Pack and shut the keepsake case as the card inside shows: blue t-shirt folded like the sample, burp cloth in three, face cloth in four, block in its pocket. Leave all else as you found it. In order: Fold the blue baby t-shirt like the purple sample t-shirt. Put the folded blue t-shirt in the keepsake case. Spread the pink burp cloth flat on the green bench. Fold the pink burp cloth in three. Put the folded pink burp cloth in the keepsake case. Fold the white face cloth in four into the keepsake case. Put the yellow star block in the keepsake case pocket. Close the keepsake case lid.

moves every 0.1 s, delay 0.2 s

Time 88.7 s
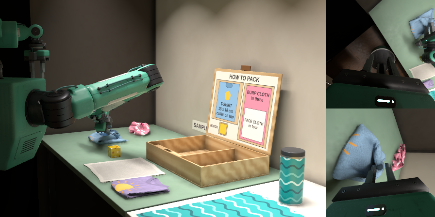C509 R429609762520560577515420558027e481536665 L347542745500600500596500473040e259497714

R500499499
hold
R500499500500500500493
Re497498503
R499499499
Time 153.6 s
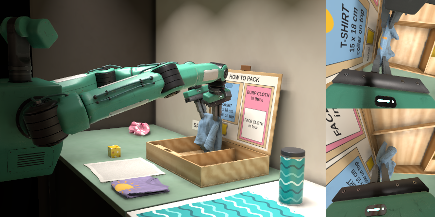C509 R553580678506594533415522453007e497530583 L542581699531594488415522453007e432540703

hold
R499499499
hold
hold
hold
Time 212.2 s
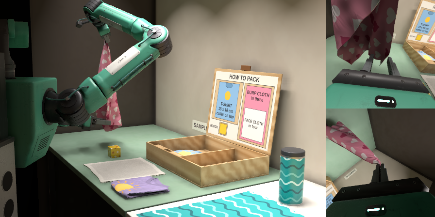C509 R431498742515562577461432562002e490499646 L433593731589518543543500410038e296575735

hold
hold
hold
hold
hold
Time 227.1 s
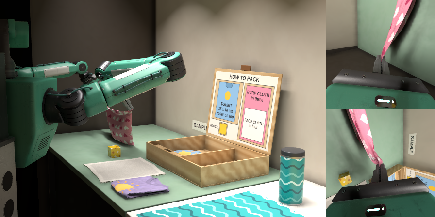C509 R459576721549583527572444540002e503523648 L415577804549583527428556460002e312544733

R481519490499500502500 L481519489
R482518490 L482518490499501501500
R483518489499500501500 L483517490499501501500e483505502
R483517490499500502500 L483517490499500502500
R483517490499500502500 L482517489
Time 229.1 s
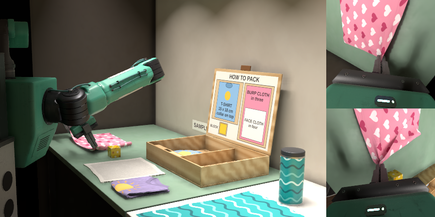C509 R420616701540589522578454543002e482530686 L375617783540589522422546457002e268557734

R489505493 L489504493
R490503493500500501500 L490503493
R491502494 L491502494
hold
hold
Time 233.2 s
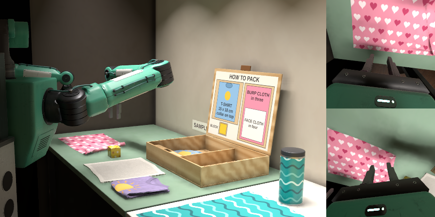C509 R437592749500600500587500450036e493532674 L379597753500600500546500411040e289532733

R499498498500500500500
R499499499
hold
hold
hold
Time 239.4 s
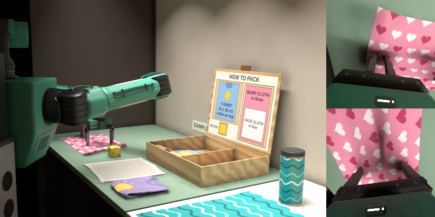C509 R421623736500600500588500548110e491545680 L392624783500600500548500412024e315554734

R509500488
R508500489
R505500493
hold
hold
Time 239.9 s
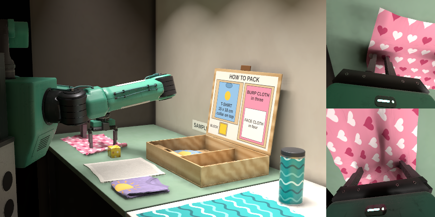C509 R426623731500600500588500548110e496546675 L392624783500600500548500412024e315554734

hold
R503500495
R507500490
R509500488
R508500489
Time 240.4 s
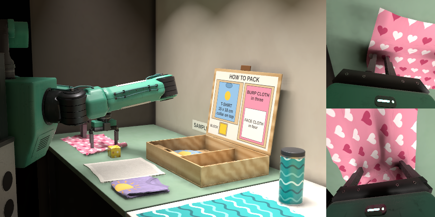C509 R427623729500600500588500548110e497546673 L392624783500600500548500412024e315554734

R508500489e506498490
R508500489
R507500490
R507500490
R507500490
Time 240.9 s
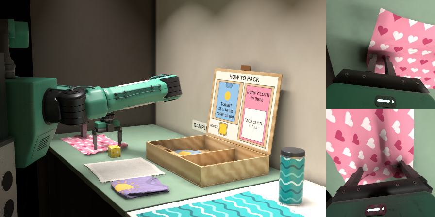C509 R432623723500600500588500548110e501546666 L392624783500600500548500412024e315554734

R508500490
R508500490
R507500490
R507500491
R507500491
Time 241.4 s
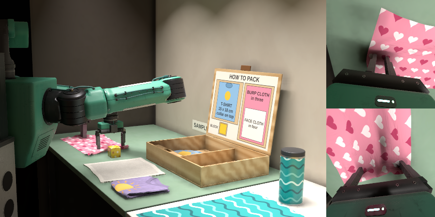C509 R436623718500600500588500548110e505547660 L392624783500600500548500412024e315554734

R507500491
R507500491
R507500491
R507500491
R506500492
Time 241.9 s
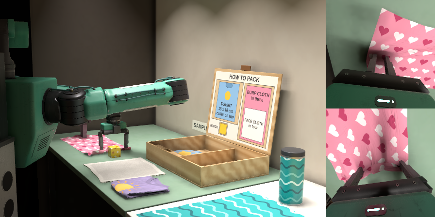C509 R440623713500600500588500548110e508548653 L392624783500600500548500412024e315554734

R506500492
R507499491
R507499491
R506498493
R504497495
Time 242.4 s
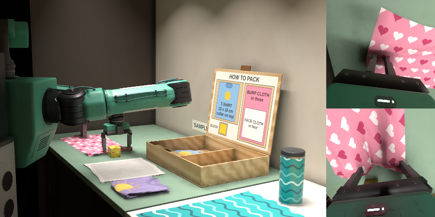C509 R444623708500600500588500548110e510549647 L392624783500600500548500412024e315554734

R503494497
R503490499
R502485500
R501482500e501493496
R500488500e500494499
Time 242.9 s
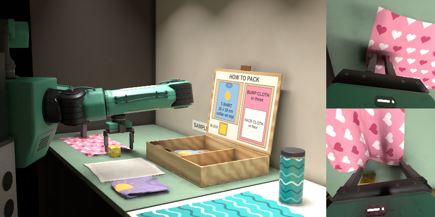C509 R447620706500600500588500548110e511549642 L392624783500600500548500412024e315554734

hold
hold
hold
R492496504500500500487
R485494508500500500473
R483495509
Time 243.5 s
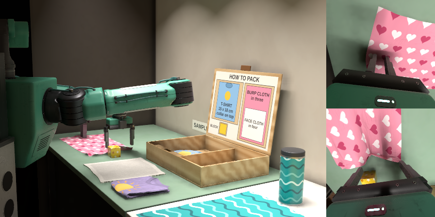C509 R447616706500600500588500548110e511547641 L392624783500600500548500412024e315554734

R486496507500500500487
R489497505
R491499503
R494502501
R497505499
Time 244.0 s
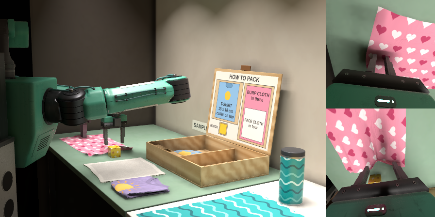C509 R440614711500600500588500548070e509545650 L392624783500600500548500412024e315554734

R498509499
R498513499
R498514499
R498513499e498502505
R498510499e498499504
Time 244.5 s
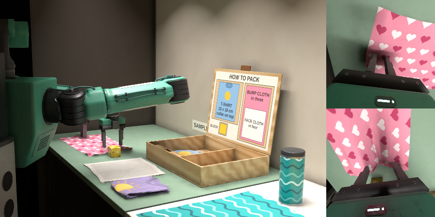C509 R439618711500600500588500548070e508546652 L392624783500600500548500412024e315554734

R499507500501500500507e499501502
hold
R500500499500500500500
hold
R499500499500500500507
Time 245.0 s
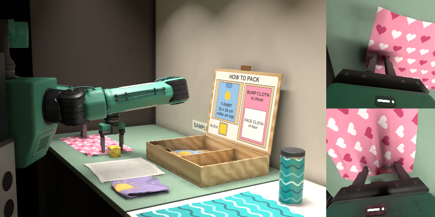C509 R438623711500600501588500548077e508547653 L392624783500600500548500412024e315554734

R499500499
R500500498500500500507
hold
R500500498500500500506
R500500498
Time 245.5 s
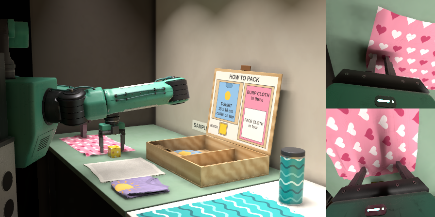C509 R438623710500600500588500548091e508547652 L392624783500600500548500412024e315554734

R500500498500500500507
R500500498
R500499499
R500497500
R500493501
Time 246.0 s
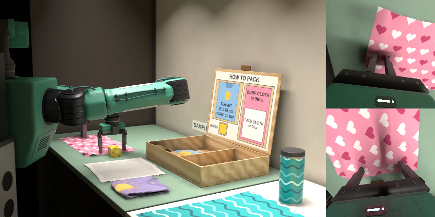C509 R439623709500600501588500548103e508547651 L392624783500600500548500412024e315554734

R499486502
R499481503
R499479504
R499479504
R499486502
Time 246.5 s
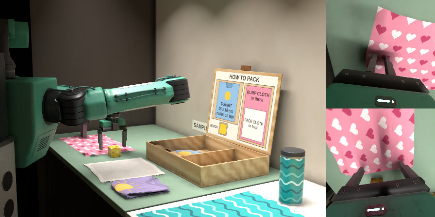C509 R439619710500600501588500548103e508546651 L392624783500600500548500412024e315554734

R499495500
hold
hold
hold
R499493507500507500493 L499498499500500500503
R498487515500514500484 L498491498500500500504
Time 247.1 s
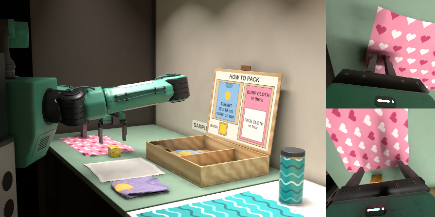C509 R439612711500600500588500548103e508544651 L392624783500600500548500412024e315554734

R497484519500517499500 L498485498
R497485519500517499493e491488516 L497483496
R497486521500516500500 L497484495
R496488522500517500492 L497483495500500500504
R496489525500518499500 L496483492
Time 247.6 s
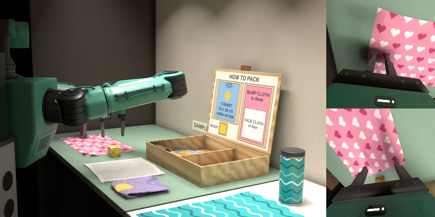C509 R438607719500600500596500527080e505540656 L392619783500600500548500412028e313551734

R495490527500518500493 L495483488500500499503e492487501
R494490530501517500500 L494482483
R493490531501518499492 L492481479
R493491532501518499500 L492482476
R493492532501518500493 L492485476499500500505
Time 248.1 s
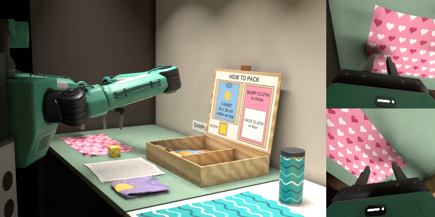C509 R437601734500600500600500494065e499536666 L390610778500600500548500412035e307544734

R493494530500518500500e481494523 L492488477
R492496528500518500500 L493491478
R492498526501517499500 L494494481e493492499
R492499523501516499496 L495496483e494493499
R492499522501516500500 L495497485e495497500
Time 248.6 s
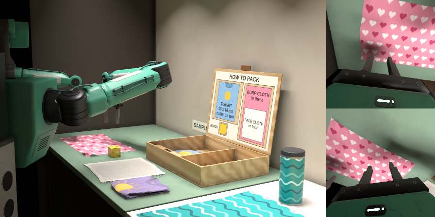C509 R434598750500600499593500463050e490533678 L387603766500600500548500412040e298538734

R492500521501517500500 L495498486e495499500
R492500520500517500500 L495498486e496499500
R492500520500516500496 L495498487e496500500
R493501519501516499500 L496498488
R493503517501516499500 L496498488
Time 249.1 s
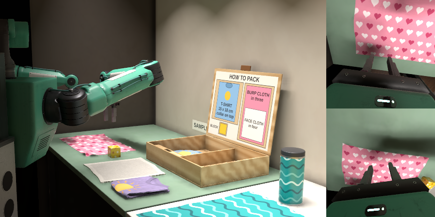C509 R429598764500600500574500433046e481533688 L384602757500600500548500412040e294535734

R492504516500516500500 L497498489
R492504514500515500500 L498499490
R495502508501509500500
R498500501501503500497 L499499497
hold
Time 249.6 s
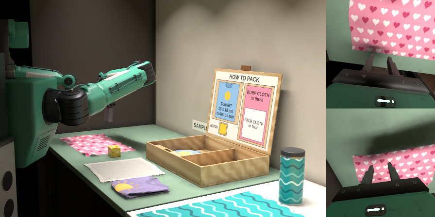C509 R426600774500600499551499414042e473534695 L383601752500600500548500412040e292534733

R500498499 L499499499
hold
hold
hold
hold
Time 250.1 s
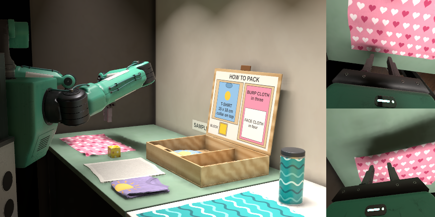C509 R426600775500600500548500412039e473534695 L382601751500600500548499412040e291534733

R499516496 L499516498
R500533494500500500497 L499533498500500500497
R500538495 L500538498e505519504
R500532496 L500533498
R499525495 L499524498
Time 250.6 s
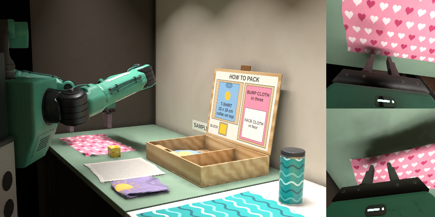C509 R426610773500600500548500412036e474537695 L382611751500600499548499412037e292538734

R499518496 L499518498
R499512498 L499512499
R499509499 L499508499
R499507499 L499505499
R499505499 L499504499
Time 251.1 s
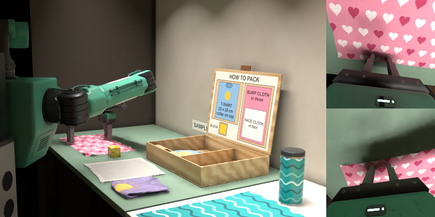C509 R426621772500600500548500412036e475543696 L382622751500600500548499412037e293544736

R499502499 L499503499
R499501499 L499502499500500500497
hold
hold
hold
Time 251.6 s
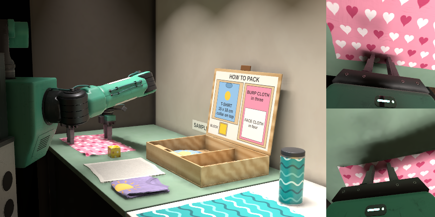C509 R426623772500600500548500412036e475545696 L382624751500600500548500412034e293545736

hold
R499501499500500500495 L500502499500500500497
hold
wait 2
R500501499499500500495 L499502499500499500495
Re496499503
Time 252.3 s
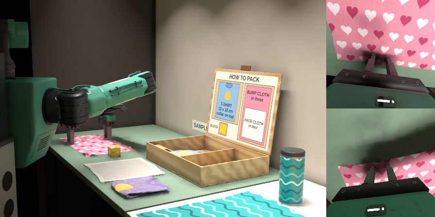C509 R426623772500600501548501412031e475545696 L383624751500600500548500412032e294545736

hold
hold
hold
R500501499500500500496 L499502500500500500496
hold
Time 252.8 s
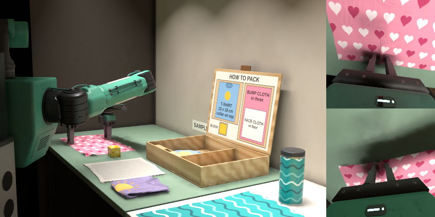C509 R426623772500600500548500412026e474544697 L383624751500600500548500413027e294545736

hold
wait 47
R500502499500500499495 L499502499500500500495
hold
hold
L499502500
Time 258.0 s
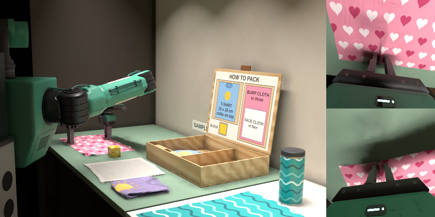C509 R426623772500600500548500412018e474544696 L383624751500600500548500413019e294545736

R499502499499500500495 L499502500500500499495
hold
L499502499500500500500
hold
R500502499500500500496 L499502500500500500496
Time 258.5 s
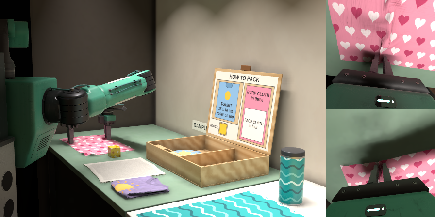C509 R426623772500600500548500412013e474544697 L383624751500600500548500412013e293545736

hold
hold
hold
R500502498500500500497 L499502499500500500497
hold
R500502498499500500504 L499502499500500500504
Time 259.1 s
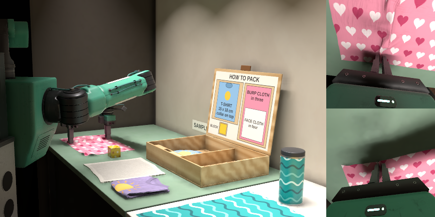C509 R426623772500600500548500412009e474544697 L383624751500600500548500412009e293545736

hold
R499502499500500500495 L499502499500500500495
hold
hold
hold
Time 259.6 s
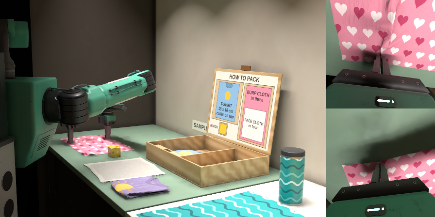C509 R425623772500600500548500412002e474544697 L383624751500600500548500412003e293545736

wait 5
R500497498 L499498499
R501492497 L500494498501500501500
R501488497501500501500 L501489497
R501486496502500501500 L502486495502500501500e504489498
R502486495502500501500 L501487494
R502486494502500501500 L502487494501500501500
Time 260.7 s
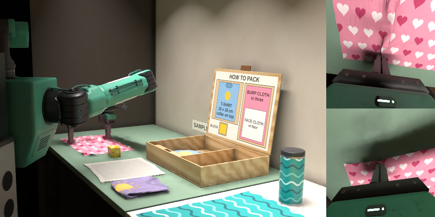C509 R426621772500600501548501412002e475542695 L383621750499600501548501412002e294544735

R503485493502500501500 L504486493502500501500
R504484491503500502500 L505486490503500501500
R506483488503500502500 L506484487504500502500
R508484486503500502500 L507483486504500502500
R508485485503500502500 L508485485503500502500
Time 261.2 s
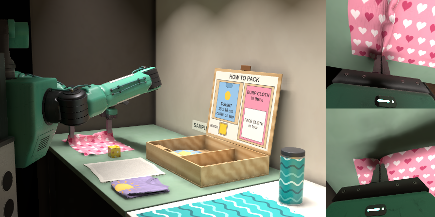C509 R428613768497600505548506413002e481539690 L385614747497600505548506413002e296538734

R508486484503500502500 L508486484503500502500
R509488483503500502500 L509488483503500502500
R510489482504500502500 L509489482504500502500e516487495
R510490481504500502500 L510490480504500502500
R511490480504500502500 L511491479504500502500
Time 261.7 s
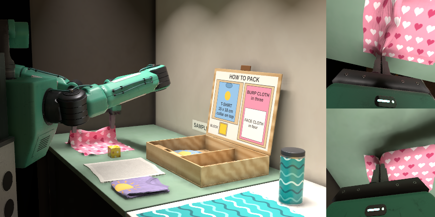C509 R433606760493599512548513413002e490537679 L390607738493599511548513413002e303531732

R511492481504500502500 L511493480504500502500
R510495481504500502500 L510495480504500502500
R509498481503500502500 L510498481504500502500
R509500482503500502500 L510500482504500502500
R509503482504500502500 L509503482504500502500
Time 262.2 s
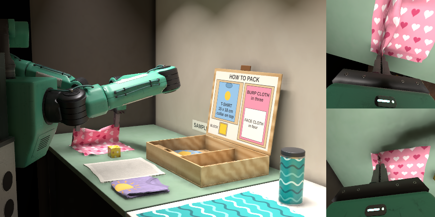C509 R439602750490598520547522415002e500537665 L396603728489598519547522415002e313525729

R510506482504500503500e513507475 L509506482504500502500e522497492
R509508483504500503500 L509508482504500502500
R508508484504500502500 L508509483504500502500
R505506490 L504506490
L501501496
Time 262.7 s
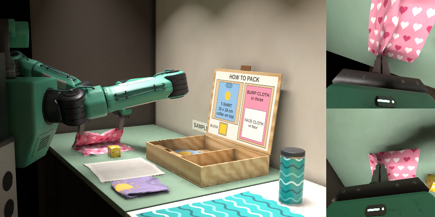C509 R444604741485596526546530416002e507541652 L401605719486596526546529416002e324523724

R498499500
hold
L499499499
hold
R500499498 L499500498
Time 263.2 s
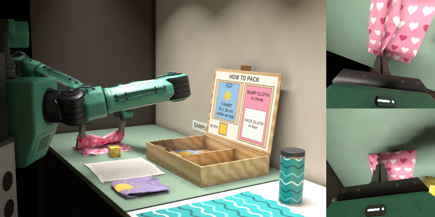C509 R446606738484595528546532417002e509543648 L403607715485595528546532417002e327524723

R503503494501500500500 L502503494501500501500
R506507489502500501500 L505506488502500501500
R508508486503500502500 L507507485503500501500
R508508486 L506507485503500501500
R507508487502500501500 L506507486502500501500
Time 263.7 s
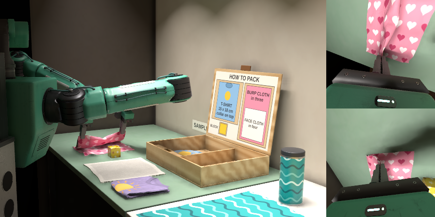C509 R448608736484594529545533417002e510544645 L405609713484594529546533418002e330524722

R506508488502500501500 L505508488502500501500
R506508488502500501500 L505508488502500501500
R506508488502500501500 L506508488502500501500
R505508488502500501500 L505508488502500501500
R504507489502500501500 L505508488502501501500
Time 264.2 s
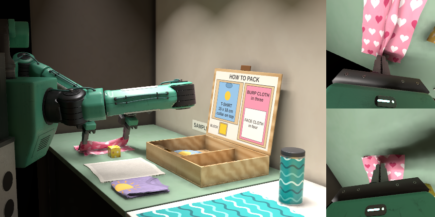C509 R452613729482592533544538419002e513549634 L408613706481592533545538419002e339526719

R504507489502500501500 L504507490502500501500
R504506490502500501500 L504506491502500501500e511510496
R504505491502500501500 L504505491e509514499
R503504492 L503504492502500500500e508515500
R502503493501500501500 L503504493e507518501
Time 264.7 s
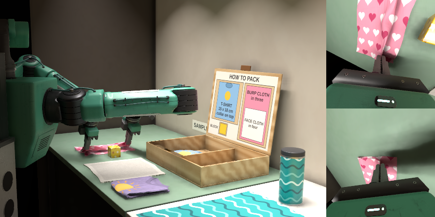C509 R455617723480591537544542420002e514553625 L411618700479591537544542420002e346529715

R503504493502500501500 L503504493501500501500e504522503
R503503493 L502503493501500501500e504527504
R502502494501500500500 L502502494502500501500e503528504
Le502518502
hold
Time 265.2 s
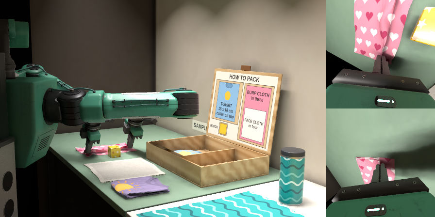C509 R457620720479590539543545421002e515555619 L413620697478590538543544421002e348540717

R499498499 L499499499
hold
hold
hold
hold
hold
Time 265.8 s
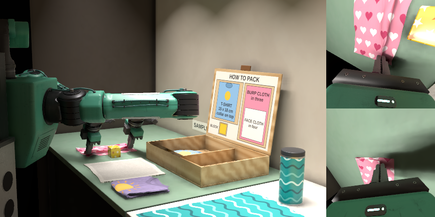C509 R458620719479589539543545422002e515556618 L414621695478589540543545422002e349544717

hold
R498491502499500499500 L498491501498500499500
R498482505497500498500 L496483504497500498500
R497479506496500498500 L495481506496500497500
R496481507496500498500 L495481506496500498500
R495481507496500497500 L495481507496500498500
R494480508496500497500e497486521 L494481508496500497500
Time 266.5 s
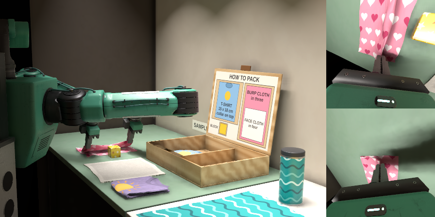C509 R457614721481591535544540420002e515554622 L413614698481592535544540420002e344543720

R493481510495500497500 L493481510496500497500
R492481511495500497500 L492482511496500498500
R492483512496500498500 L492483512495500498500
R492484512496500498500 L492484512495500498500
R492485513496500497500 L491485513496500497500
